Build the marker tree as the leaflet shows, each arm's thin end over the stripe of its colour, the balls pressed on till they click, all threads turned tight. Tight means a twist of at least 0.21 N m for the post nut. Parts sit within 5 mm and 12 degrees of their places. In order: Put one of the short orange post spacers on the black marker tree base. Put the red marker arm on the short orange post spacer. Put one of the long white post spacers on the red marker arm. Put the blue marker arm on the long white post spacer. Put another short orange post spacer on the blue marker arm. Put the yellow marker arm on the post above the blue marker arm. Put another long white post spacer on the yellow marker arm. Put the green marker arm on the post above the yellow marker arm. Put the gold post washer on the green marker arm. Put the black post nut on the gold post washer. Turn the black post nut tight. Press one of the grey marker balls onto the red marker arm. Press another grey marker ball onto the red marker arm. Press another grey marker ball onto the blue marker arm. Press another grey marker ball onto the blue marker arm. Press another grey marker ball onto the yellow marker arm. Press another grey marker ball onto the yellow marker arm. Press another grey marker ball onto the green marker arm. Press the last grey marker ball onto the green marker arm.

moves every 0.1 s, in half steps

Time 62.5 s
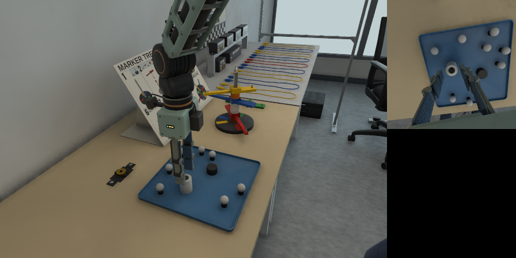C531 R488605374500600500534500594045e529474325

R502542500498500500500
R500536500e487524506
R500522502500502500475
R500510500
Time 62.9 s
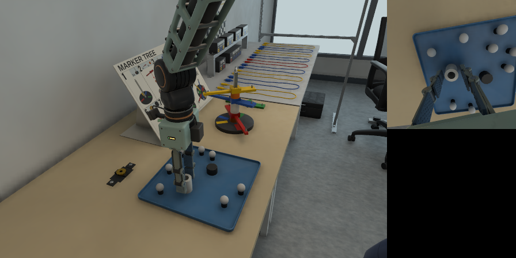C531 R488612374501600499535501594042e526479327

R500504500
hold
hold
hold
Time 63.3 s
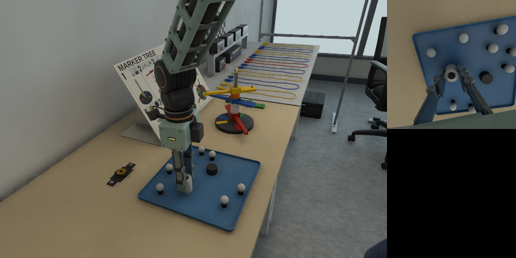C531 R488612374500600499535501594031e526479327

hold
R500490500
R502476502
R508454514
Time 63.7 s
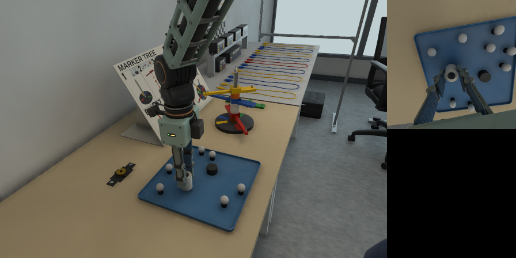C531 R488610374500600499535501594031e527478326

R515436529500502500500
R527426555500504500500
R539424578500506500500
R546426587498508500500e526472535
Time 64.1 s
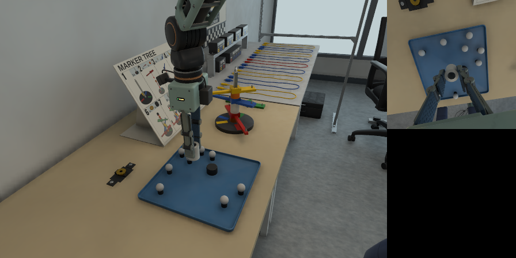C531 R495593388500600499538501593031e533469330

R547428589498508500500
R547430593500508498500
R548434596500510498500
R546434595500510500500
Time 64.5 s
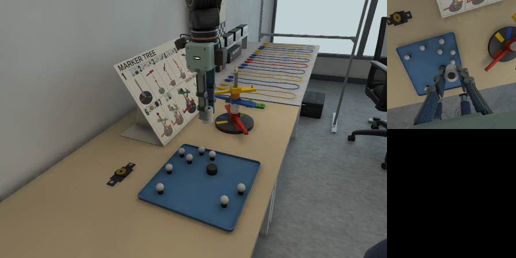C531 R505577408500600498544501590031e539465340

R549436594502508500500e519496544
R550436596502508500500
R548438596500508500500
R548438598500508498500
